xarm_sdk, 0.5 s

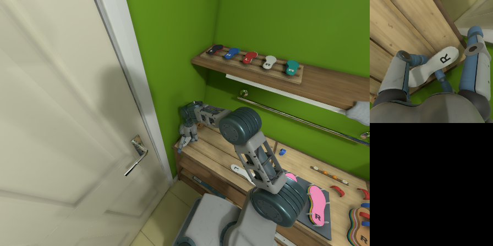R 389 434 794, 0 0 -100, -4 100 0, 31, tips 0 -25 156, 107 0 151, 0 25 156, -109 0 150. Base. Camera 4 206 1495, 53 35 -77, 55 -83 0
arm.set_servo_cartesian([389.0, 433.8, 794.1, -179.8, 0.1, -177.7])
arm.set_gripper_position(167)
arm.move_thumb(0.0, -25.0, 155.7)
arm.move_index(107.2, 0.0, 151.0)
arm.move_middle(0.0, 25.5, 155.9)
arm.move_ring(-108.6, 0.0, 150.0)
base.move(0.0, 0.0, 0.0)

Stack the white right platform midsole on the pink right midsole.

arm.set_servo_cartesian([388.8, 345.4, 819.5, -179.9, 0.7, -177.7])
arm.set_gripper_position(79)
arm.move_thumb(0.0, -16.1, 152.0)
arm.move_index(102.8, 0.0, 153.3)
arm.move_middle(0.0, 10.7, 149.3)
arm.move_ring(-100.8, 0.0, 154.8)
